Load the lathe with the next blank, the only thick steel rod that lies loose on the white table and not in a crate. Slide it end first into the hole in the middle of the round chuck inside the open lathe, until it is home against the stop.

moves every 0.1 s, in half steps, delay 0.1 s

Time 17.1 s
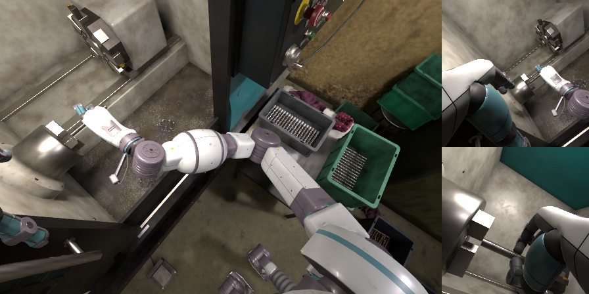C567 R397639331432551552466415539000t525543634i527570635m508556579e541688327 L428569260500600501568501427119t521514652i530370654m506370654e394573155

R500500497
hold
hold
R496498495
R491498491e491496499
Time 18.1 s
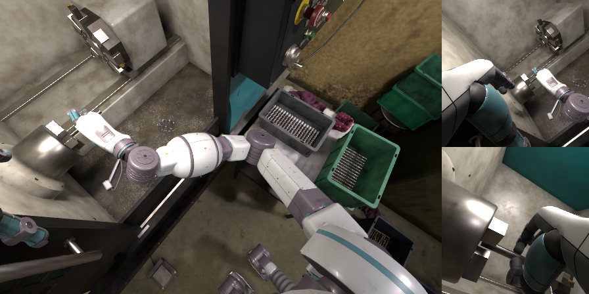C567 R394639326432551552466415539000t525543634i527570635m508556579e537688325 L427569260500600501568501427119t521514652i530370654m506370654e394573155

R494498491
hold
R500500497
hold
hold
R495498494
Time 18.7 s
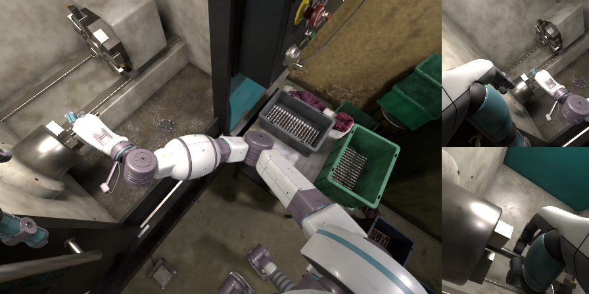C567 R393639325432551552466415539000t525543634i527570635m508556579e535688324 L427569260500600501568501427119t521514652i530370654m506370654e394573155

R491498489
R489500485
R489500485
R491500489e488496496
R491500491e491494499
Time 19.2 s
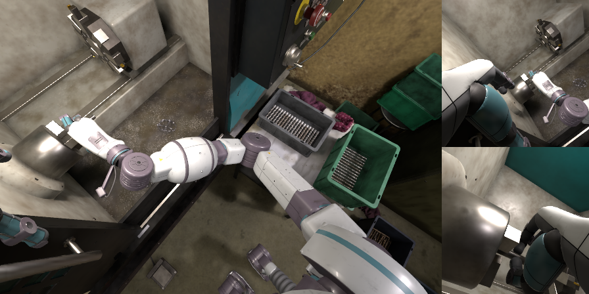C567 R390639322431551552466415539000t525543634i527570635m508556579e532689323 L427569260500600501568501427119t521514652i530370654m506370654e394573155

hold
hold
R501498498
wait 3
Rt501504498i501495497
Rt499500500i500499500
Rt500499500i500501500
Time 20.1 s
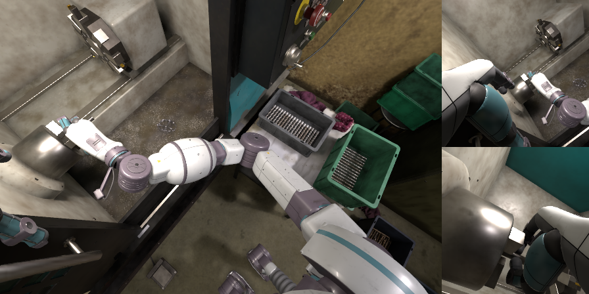C567 R390639321431551552466415539000t525543634i528570635m508556579e531688322 L427569260500600501568501427119t521514652i530370654m506370654e394573155

hold
Rt501499500i500502500
Rt500497500i499505500m500499503
Rt500494500i499508500m500499506
Rt499491501i498510500m500500507
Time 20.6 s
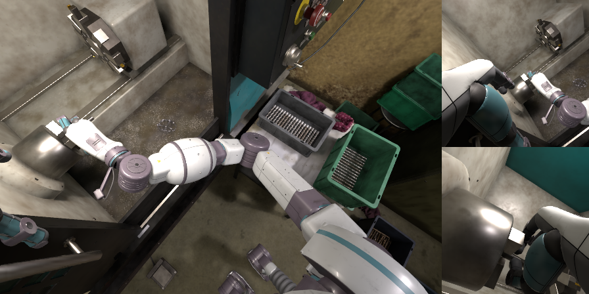C567 R390639321431551552466415539003t525541634i527573636m508556580e531688322 L427569260500600501568501427119t521514652i530370654m506370654e394573155

Rt499493499i499508500m500500508
Rt499497499m500500507
Rm500499505
Rm500500503
R500502503
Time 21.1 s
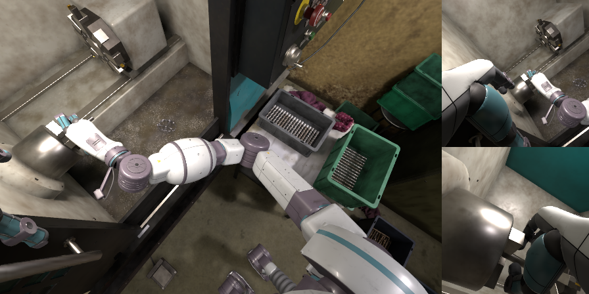C567 R390639321431551552466415539016t524533633i526584636m508555591e531688322 L427569260500600501568501427119t521514652i530370654m506370654e394573155

Rm500500501
R507504510
R516504519
R527504532
R532502541e542498520
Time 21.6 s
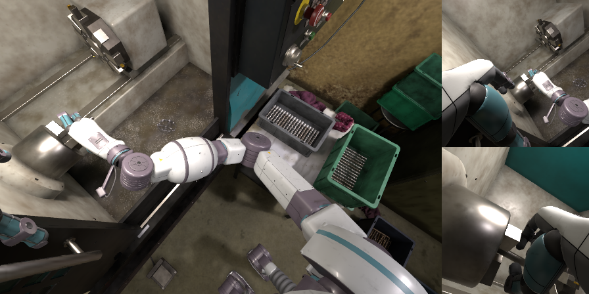C567 R391639323432551552466415539016t524533633i526584636m508554593e533688323 L427569259500600501568501427119t521514652i530370654m506370654e394573155

R536502546e550494524
R538502550e554494521
R530500547e544494517
R514492542e524490515
R495484534e505486511
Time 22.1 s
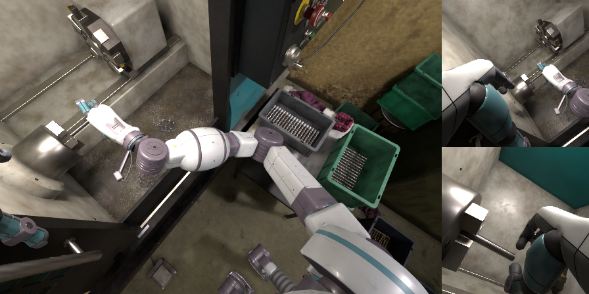C567 R400640334431551552466415539016t524533633i526584636m508554593e545687328 L428569260500600501568501427119t521514652i530370654m506370654e394573155

R484482523e488484506
R481486509e483488500
R486492495e482494497
R489492487
R489496485
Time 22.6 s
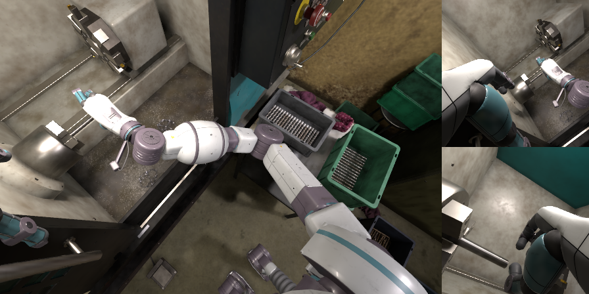C567 R397636339432551552466415539016t524533633i526584636m508554593e543684329 L427569260500600501568501427119t521514652i530370654m506370654e394573155

R488496486
R489498485
R489498485
R489498485
R489498487
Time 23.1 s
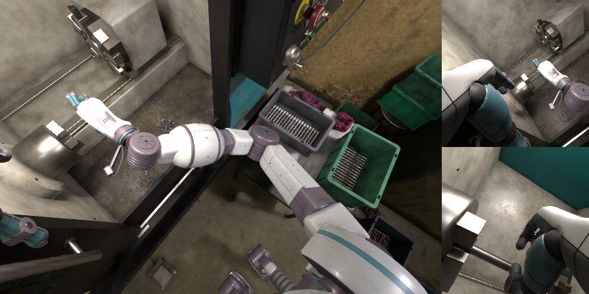C567 R394636335431551552466415539016t524533633i526584636m508554593e539685328 L427569260500600501568501427119t521514652i530370654m506370654e394573155

R491500491
R495500494
hold
hold
R498500499
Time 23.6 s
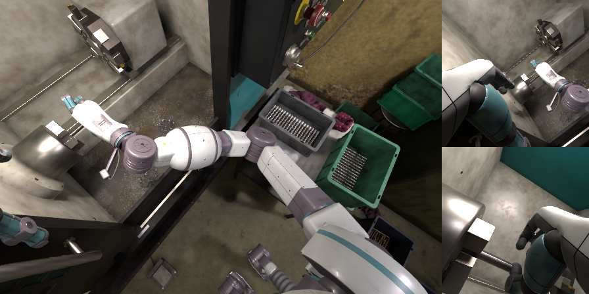C567 R393635333431551552466415539016t523533633i526584636m508554593e537685327 L428569260500600501568501427119t521514652i530370654m506370654e394573155

hold
R505500504t501496501i499503500e508494506
R518500516t502492500i499507500e522494511
R539500518t501487502i498509502e537500514
R559500508t498489507i498509506e551506515
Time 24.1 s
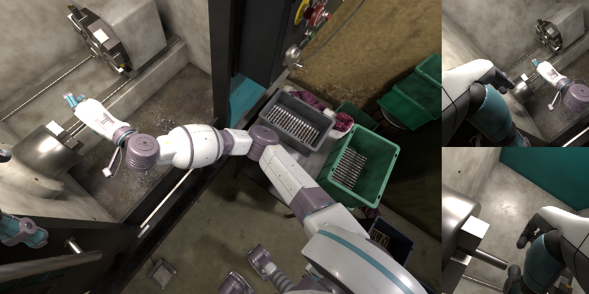C567 R395635335432551552466415539024t525528634i525589636m508554593e539684328 L427569259500600501568501427119t521514652i530370654m506370654e394573155

R572496486t495490513i497509511e555508513
R580492464t497493515i497510515e555508510
R585494448t499494511e551512507
R588494440t501496506e548514505
R586494439t501499502e542510503
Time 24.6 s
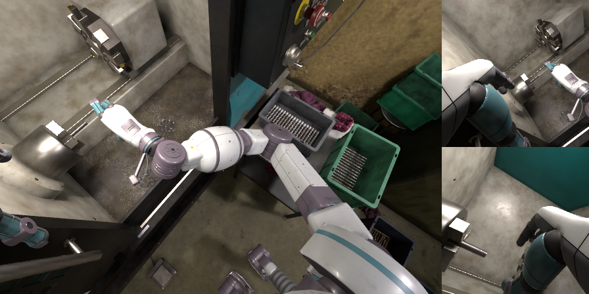C567 R415634327431551552466414539046t521513651i521604653m508554593e553686331 L428569259500600501568501427119t521514652i530370654m506370654e394573155

R581496443t500497500e538508503
R572494448t500500499e530504502
R562496456e523502502
R549496464e516502502
R534498473t499501500e510502500
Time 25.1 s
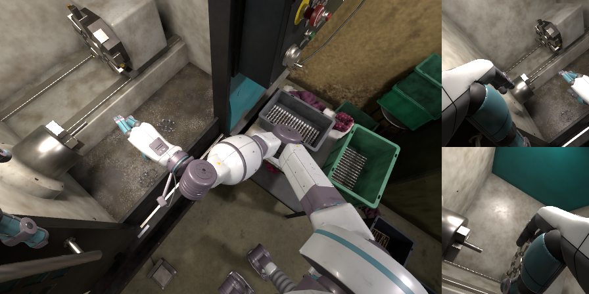C567 R435633314431551552466414539047t522512652i521603653m508554593e562689332 L428569259500600501568501427119t521514652i530370654m506370654e394573155

R522498484e504500501
Re502498501
hold
hold
R500500500
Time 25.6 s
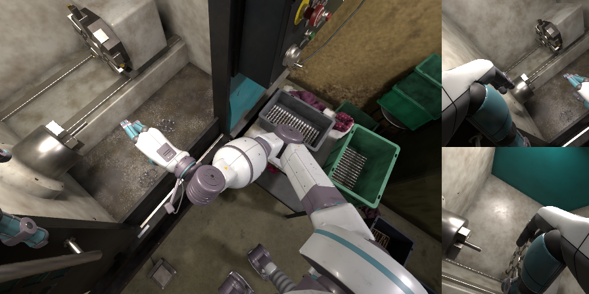C567 R439633311431551552466415539046t521513652i521603653m508554593e564689332 L428569260500600501568501427119t521514652i530370654m506370654e394573155

hold
hold
hold
hold
hold
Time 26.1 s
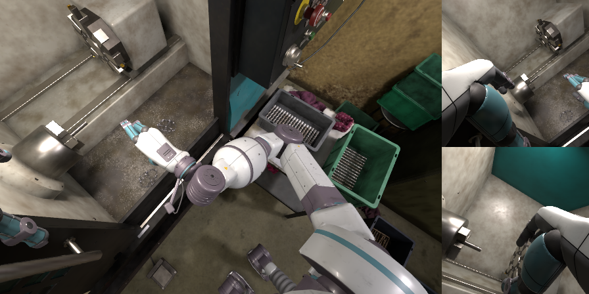C567 R439633311432551552466415539046t521513652i521603653m508554593e564689332 L427569260500600501568501427119t521514652i530370654m506370654e394573155

hold
hold
hold
hold
hold
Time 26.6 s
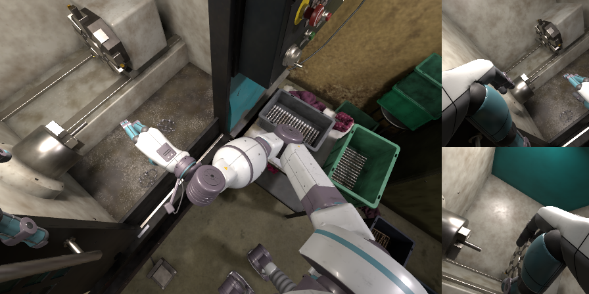C567 R439633311432551552466415539046t521513652i521603653m508554593e564689332 L427569260500600501568501427119t521514652i530370654m506370654e394573155

done
